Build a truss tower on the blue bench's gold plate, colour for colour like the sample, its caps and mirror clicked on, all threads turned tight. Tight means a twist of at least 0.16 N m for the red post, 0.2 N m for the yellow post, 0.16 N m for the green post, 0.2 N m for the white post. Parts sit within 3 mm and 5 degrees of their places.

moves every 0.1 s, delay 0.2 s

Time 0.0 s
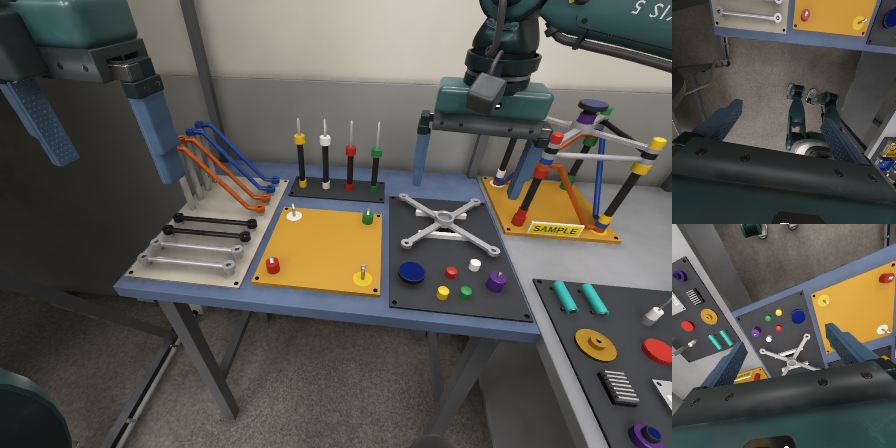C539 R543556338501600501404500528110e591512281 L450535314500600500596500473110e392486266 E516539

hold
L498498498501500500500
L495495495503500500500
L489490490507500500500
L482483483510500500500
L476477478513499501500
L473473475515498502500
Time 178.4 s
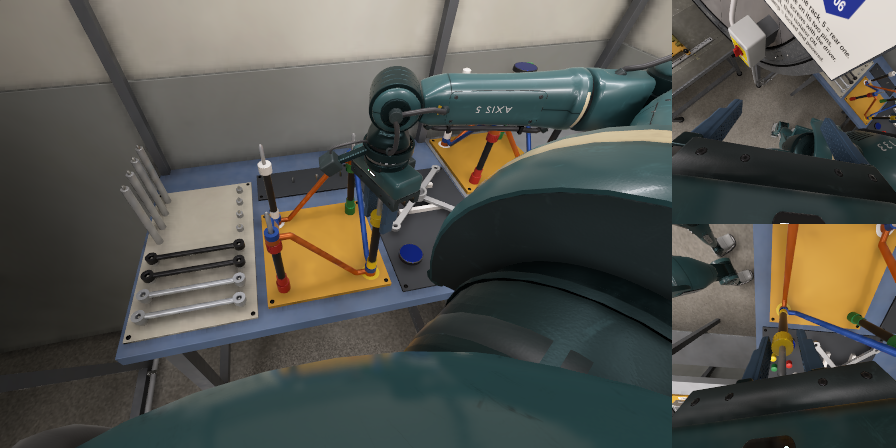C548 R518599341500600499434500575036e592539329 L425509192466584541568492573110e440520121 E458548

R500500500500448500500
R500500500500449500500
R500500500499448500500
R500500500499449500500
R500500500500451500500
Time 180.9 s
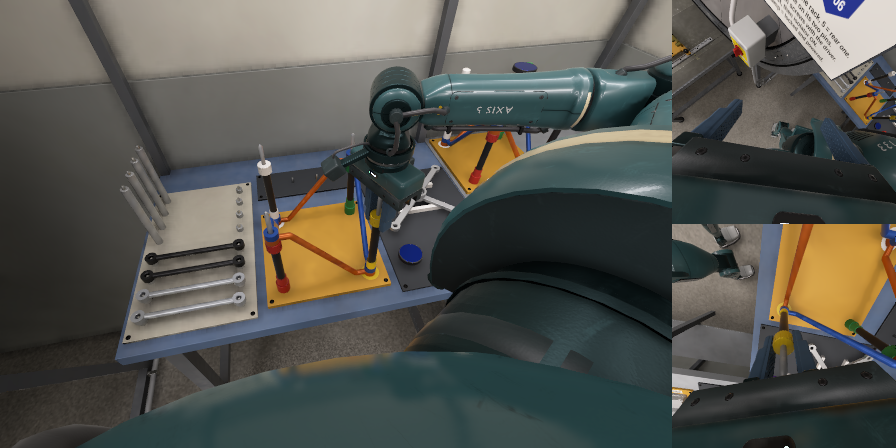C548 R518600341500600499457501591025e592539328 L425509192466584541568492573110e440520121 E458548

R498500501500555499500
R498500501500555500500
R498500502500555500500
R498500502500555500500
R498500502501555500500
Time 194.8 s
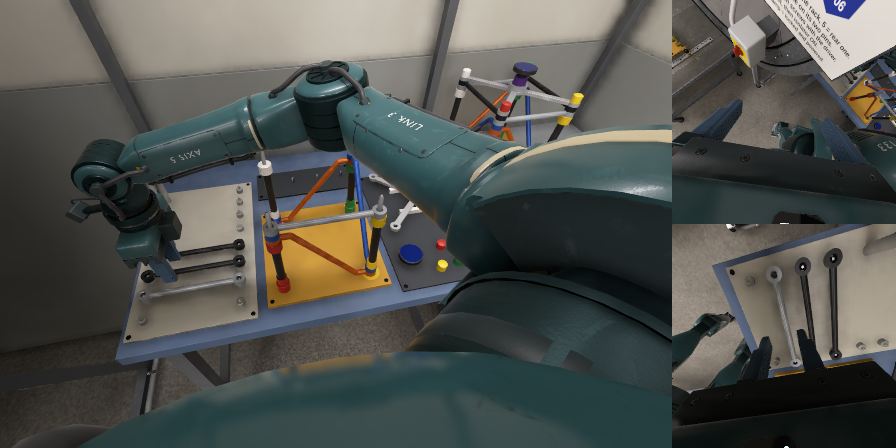C548 R427621329500600499480501598036e499548337 L425509192466584541568492573110e440520121 E458548

R501506501500501500500
hold
hold
hold
hold
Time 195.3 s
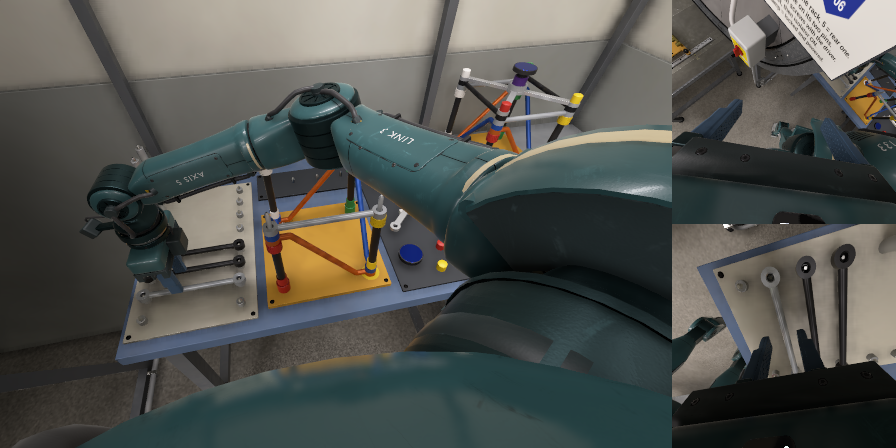C548 R426626330500600500480500598036e499550337 L425509192466584541568492573110e439520121 E458548

R500506500
R500512500
R501519500
R501523501
R501518501
R501511500
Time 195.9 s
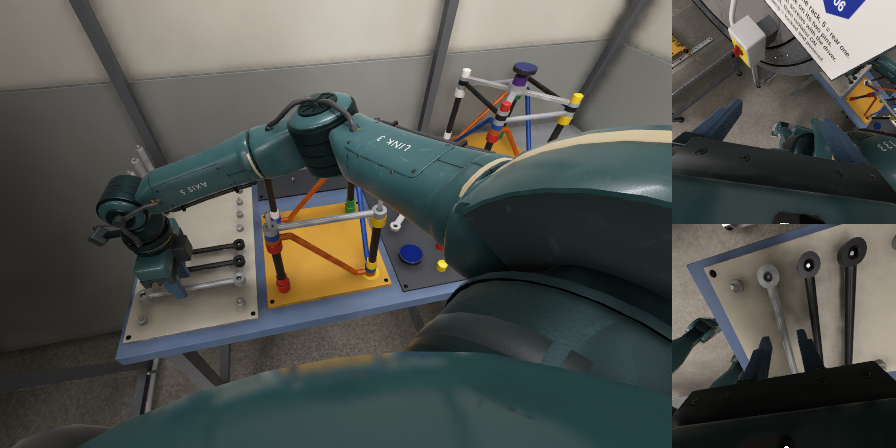C548 R427633330500600500480500598036e498554335 L425509192466584541568492573110e439520121 E458548

R500505500
hold
R500501500
hold
hold
hold
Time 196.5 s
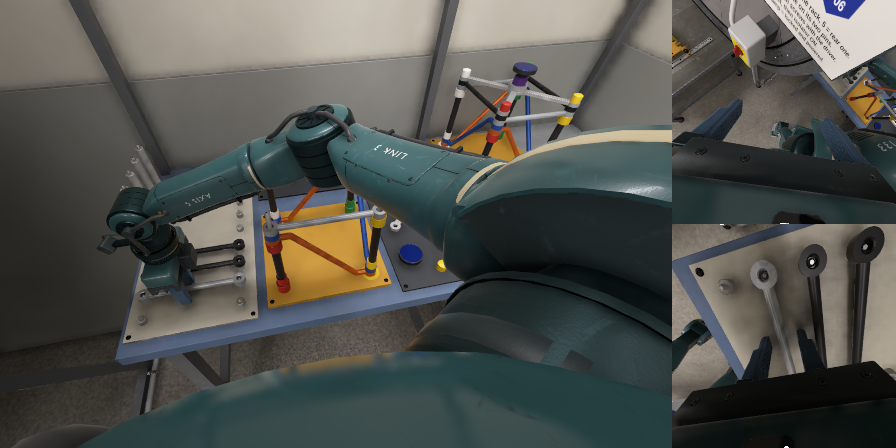C548 R427637330500600500480500598036e498556334 L425509192466584541568492573110e439520121 E458548

R500500500500500500464
hold
hold
hold
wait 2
R500494500
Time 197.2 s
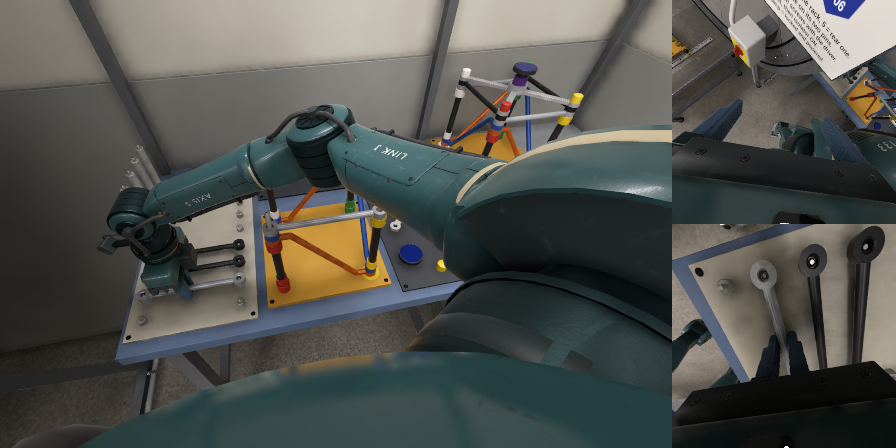C548 R427637330500600500480500598011e498556334 L425509192466584541568492573110e439520121 E458548

R500485500
R502469502
R505451505
R512440511e516465516
R520440517e523463517
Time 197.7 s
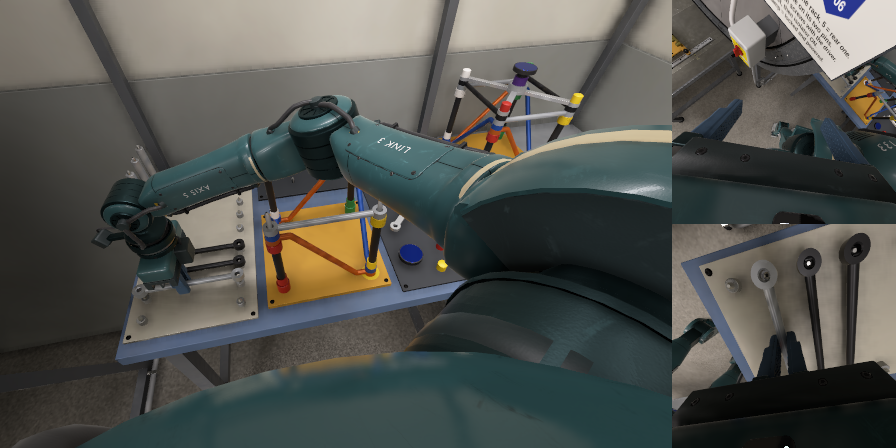C548 R428627330500600500480500598010e501549338 L425509192466584541568492573110e439520121 E458548

R527444524500499500500e532467518
R534450530e537473516
R540456535500500499500e542479514
R544462539
R546470541
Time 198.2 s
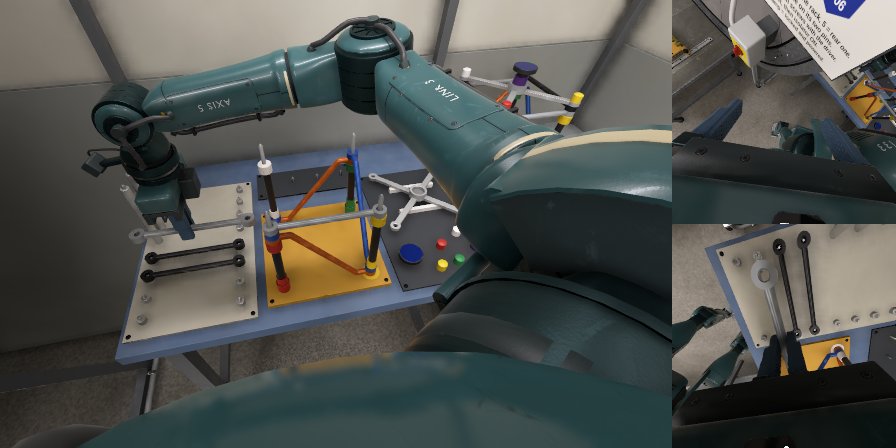C548 R441597342499600500480500598010e519532347 L425509192466584541568492573110e439520121 E458548

R547476542
R548479543
R549482543
R546486541
R541491537501500500500
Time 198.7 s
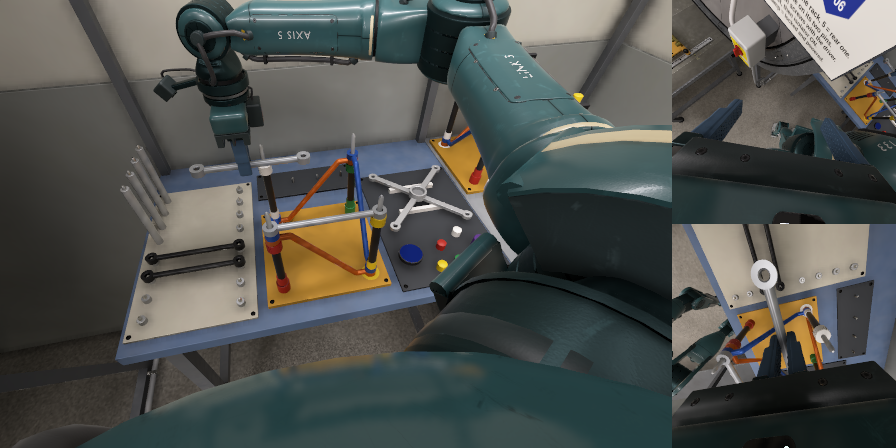C548 R466583364500600500480500598010e543529349 L425509192466584541568492573110e439520121 E458548

R532496529
R520502517
R509505508
R503503504
hold
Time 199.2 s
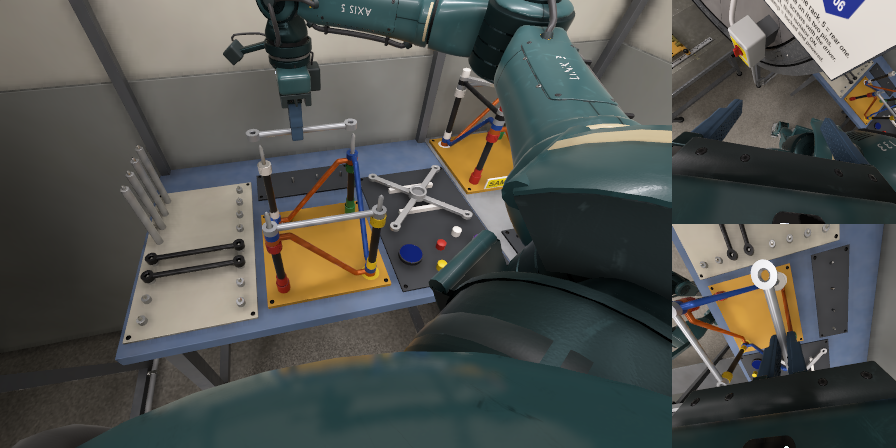C548 R483581379500600500480500598010e552529348 L425509192466584541568492573110e439520121 E458548

hold
R500500500
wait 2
R500506501e499497500
R500513501500499500500e500500500
R500517501
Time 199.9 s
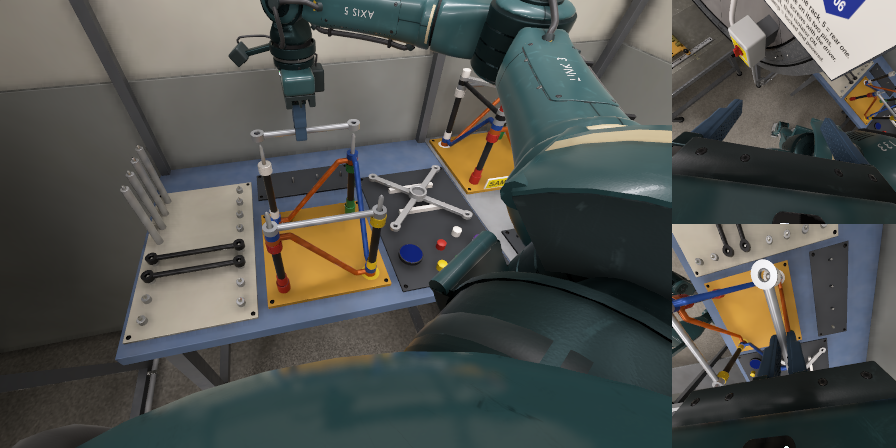C548 R484581380500600500480500598010e552529348 L425509192466584541568492573110e439520121 E458548

R501519500499500500500
R500519500
R500519500
R500516500
R500513500
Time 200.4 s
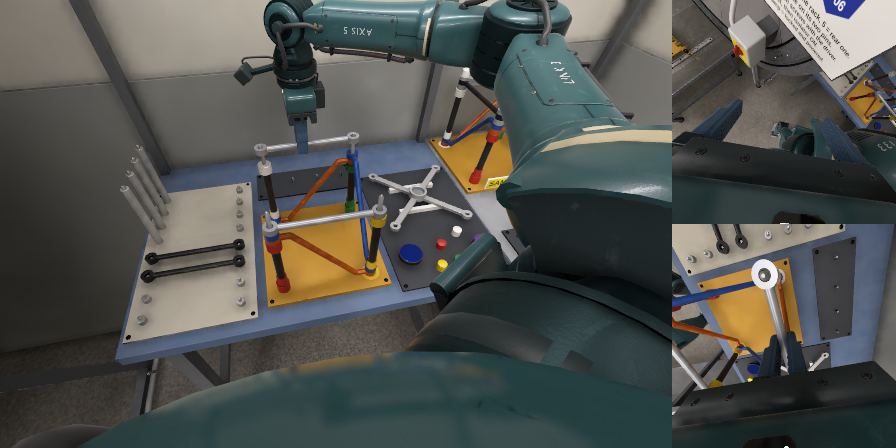C548 R484591380500600500479500598010e552532348 L425509192466584541568492573110e439520121 E458548

R500507500
hold
R500500500
hold
R500500500500500500526
hold
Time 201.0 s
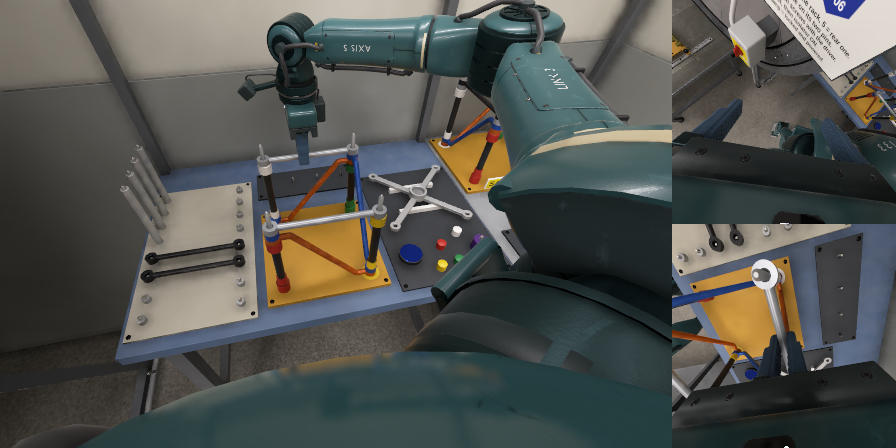C548 R484595380500600500479500598010e552533348 L425509192466584541568492573110e439520121 E458548

hold
hold
hold
hold
R500499500
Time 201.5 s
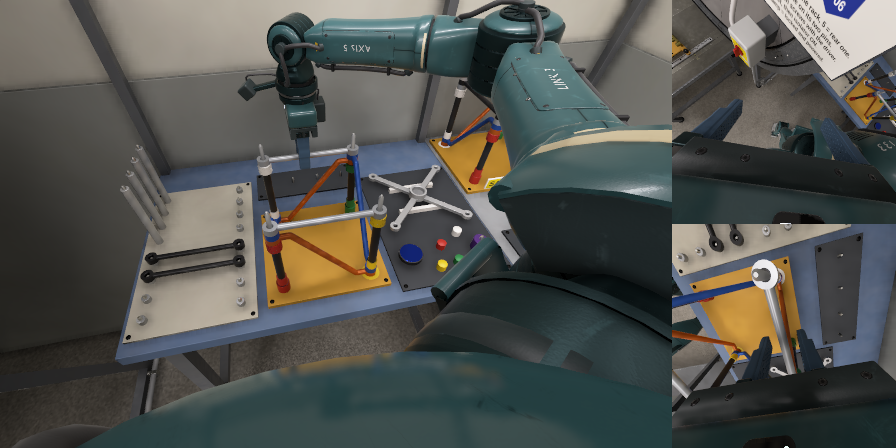C548 R484595380500600500479500598036e552533348 L425509192466584541568492573110e439520121 E458548

R500491500
R499481498
R494474488
R487475477
R476488463
R467503454
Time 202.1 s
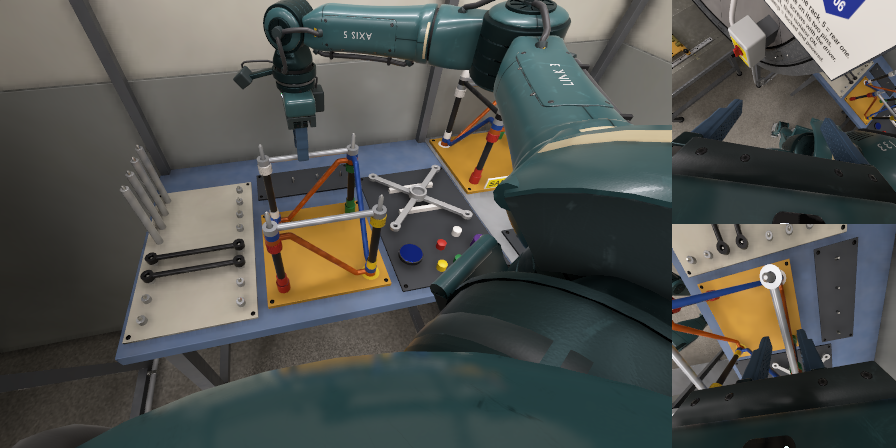C548 R482587377500600500479500598036e552530348 L425509192466584541568492573110e439520121 E458548

R461517453
R458524458e464503502
R454529463e456505500
R451530468500501500500e451512497
R449532474e447517494
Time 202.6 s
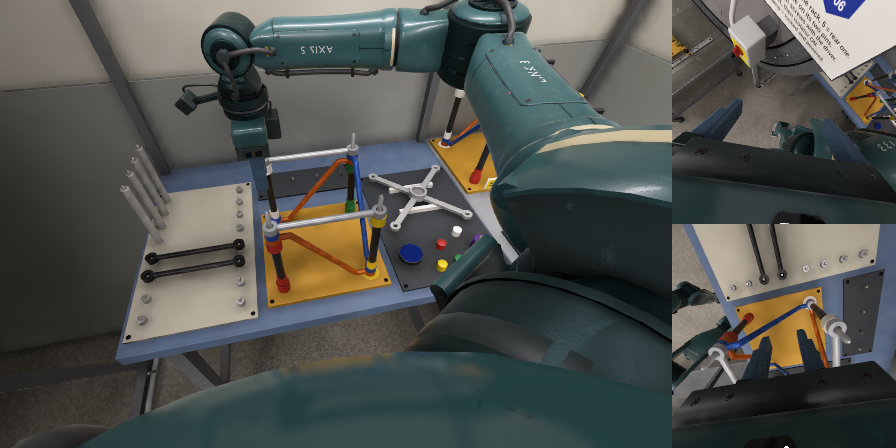C548 R463593354500600500479500598036e535532349 L425509192466584541568492573110e439520121 E458548

R446533479e446517488
R447535486
R450538490
R460539494
R472538497500500501500
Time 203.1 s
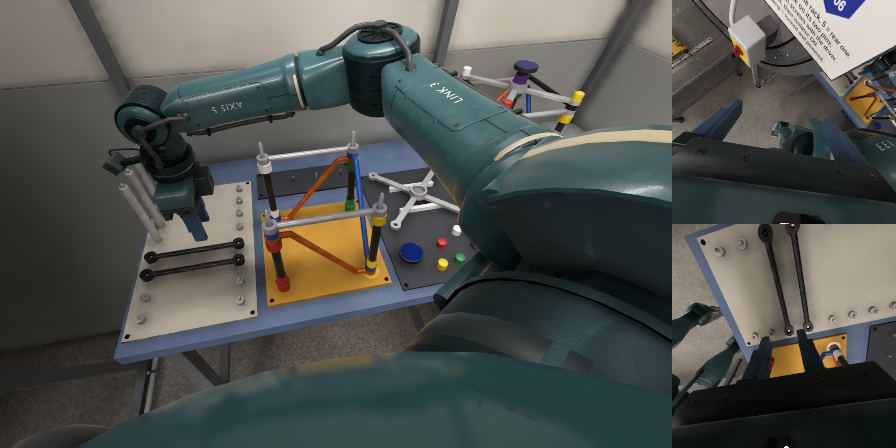C548 R435610342501600500480500598036e505541342 L425508192466584541568492573110e440519121 E458548

R485529500
R495518502
R500509503
R501504501
R500501501500500500500
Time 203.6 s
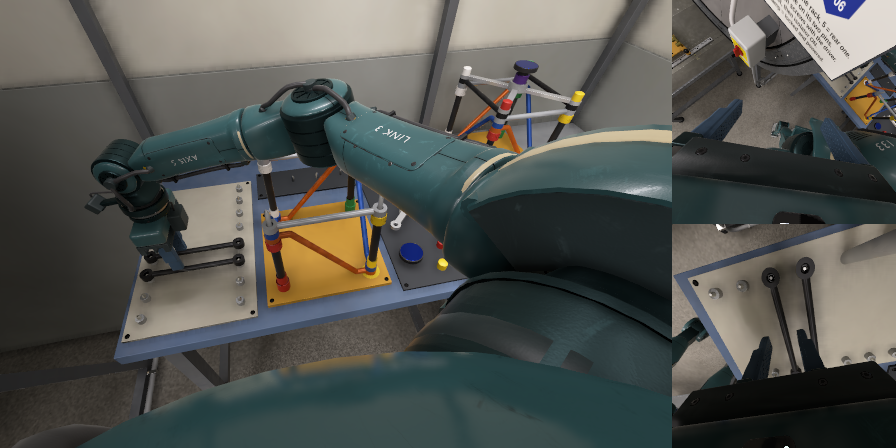C548 R424625341500600500480500598036e496549335 L425508192466584541568492573110e440519121 E458548

hold
R500500500
hold
hold
R501505500
R501511500
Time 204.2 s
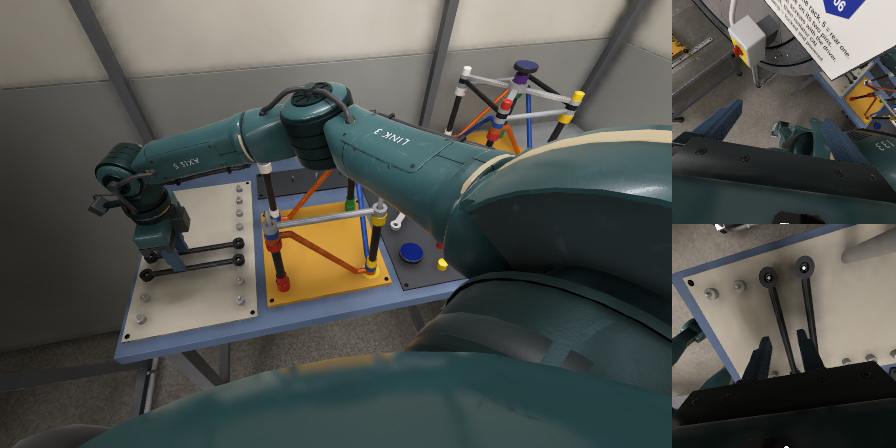C548 R424625341500600500480500598036e496549335 L425508192466584541568492573110e440519121 E458548

R501518499
R500521499500499500500
R500518499
R500510500
R500505500
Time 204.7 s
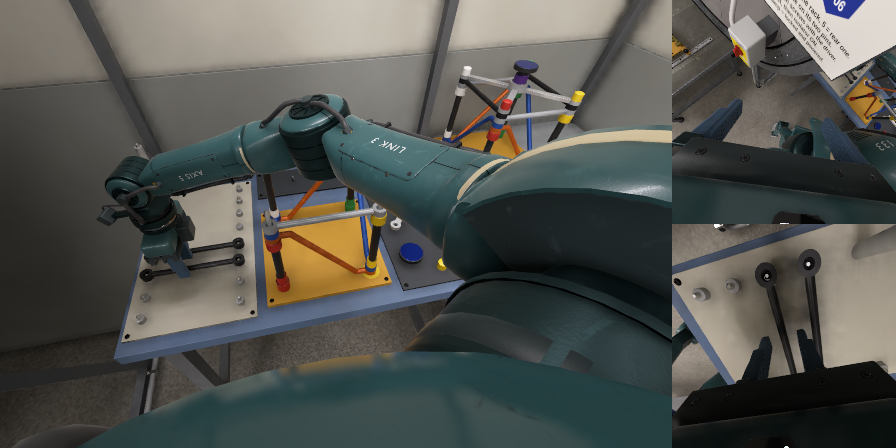C548 R424633341500600500479500598036e495554333 L425508192466584541568492573110e440519121 E458548

R500502500
hold
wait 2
R500500500500500500464
hold
hold
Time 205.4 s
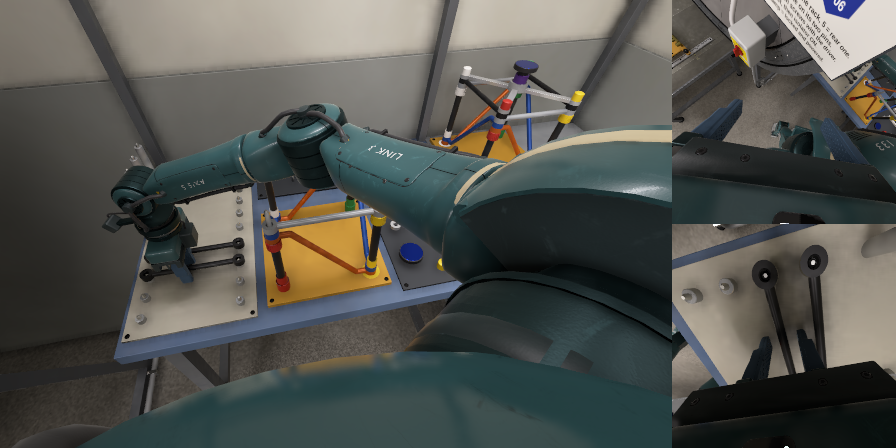C548 R425635341500600500479500598036e495555333 L425508192466584541568492573110e440519121 E458548

hold
hold
hold
hold
hold
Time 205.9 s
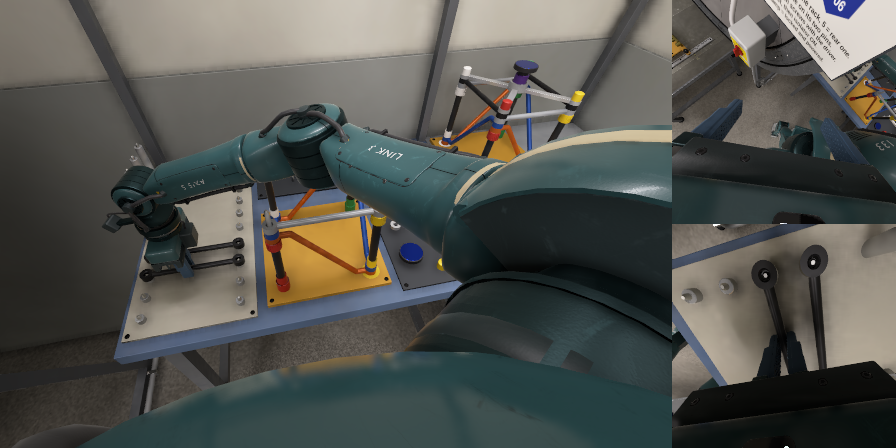C548 R425635341500600500479500598010e495555333 L425508192466584541568492573110e440519121 E458548

R500495500
R500487500
R501472501
R503455502500502500500
R507443503500504500500
R513439504500506499500
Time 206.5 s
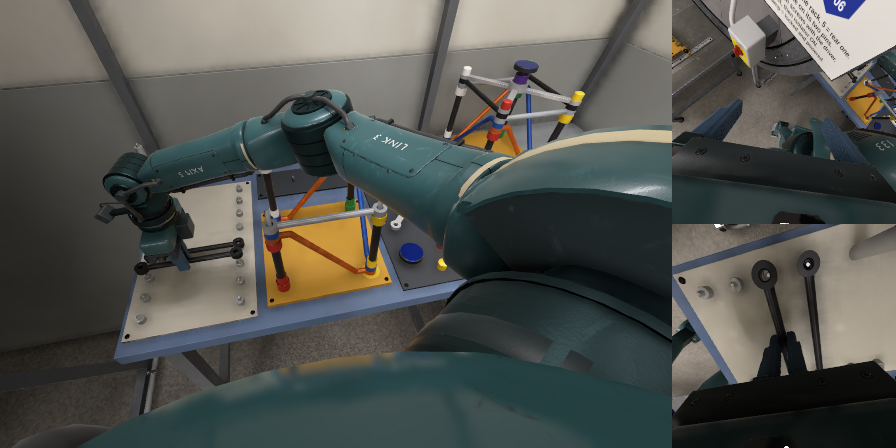C548 R425624341500600500480500598010e498548336 L425508192466584541568492573110e440519121 E458548

R521441506499510499500
R530444509499515499500
R540453512500520499500
R548462514500525499500
R554472516500528499500
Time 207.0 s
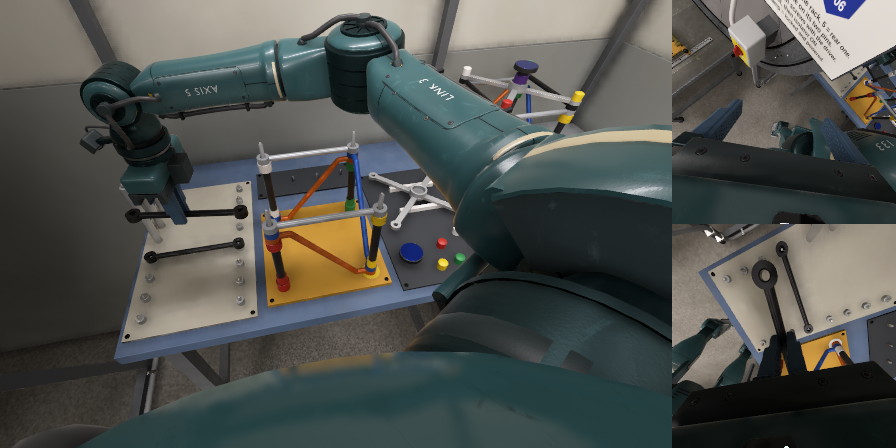C548 R438594345500600500503500600010e514532345 L425508192466584541568492573110e440519121 E458548

R558480517499530499500
R560486517499531499500e560490504
R561489518500531499500e558494500
R561490518500531499500e559498495
R562490518500532499500
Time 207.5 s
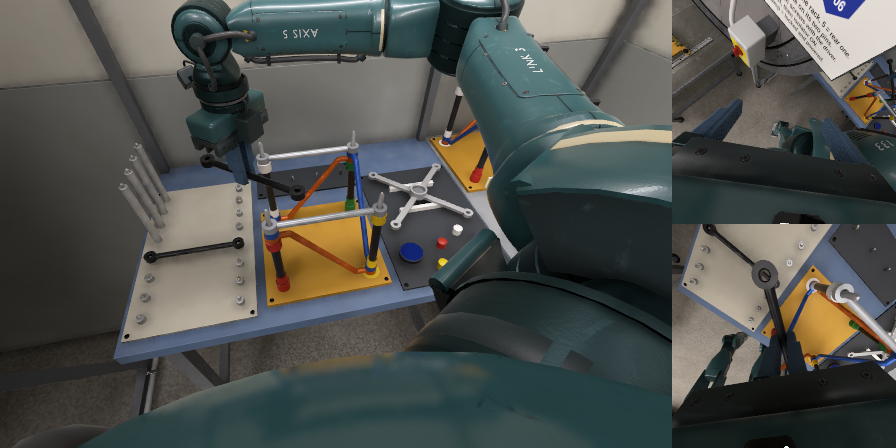C548 R469582354500600500555500584010e544527349 L425508192466584541568492573110e440519121 E458548

R562492518499532499500
R562492518500532499500
R557495517500530499500
R550498515500526499500
R538502511500519499500
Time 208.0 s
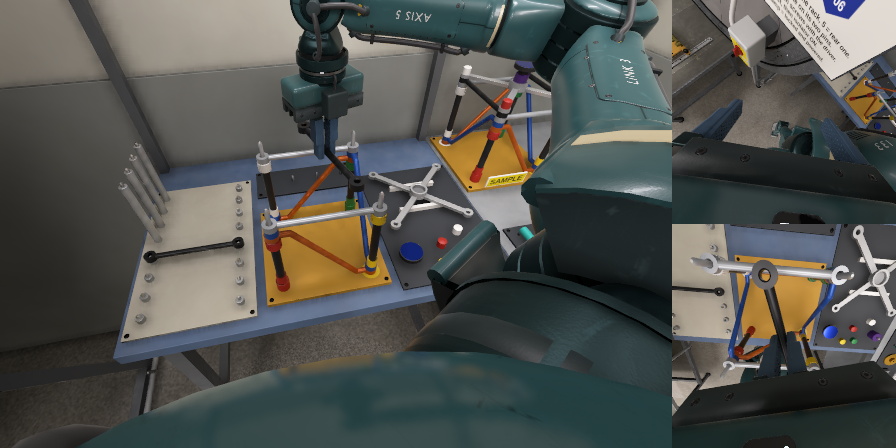C548 R501578363500600500592500540010e573529341 L425507192466584541568492573110e440519121 E458548

R522506506500511499500
R510506503500506500500
R503504502
hold
R501500500
